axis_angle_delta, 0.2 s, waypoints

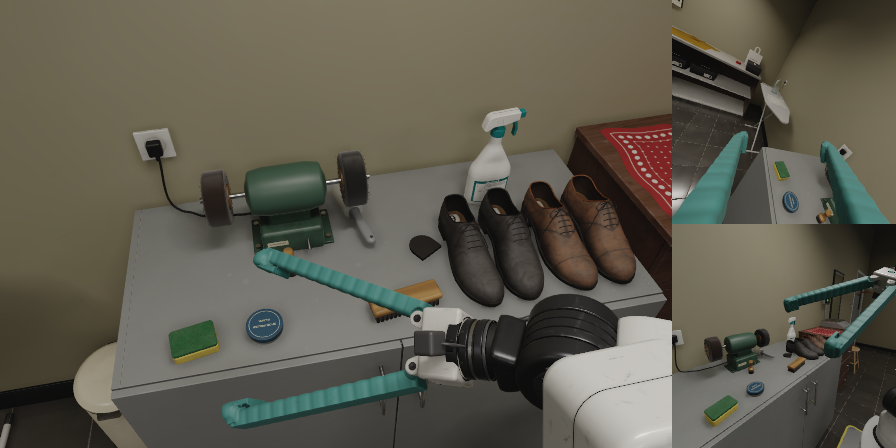R 354 469 343, 48 78 -40, 86 -32 40, 184. Camera -69 399 970, 69 -9 -71, -17 -98 -4

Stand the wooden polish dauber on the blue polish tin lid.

position: 2.3 -0.8 -0.8; rotation: -0.88 -0.40 0.25 4.0; gripper: 17.0
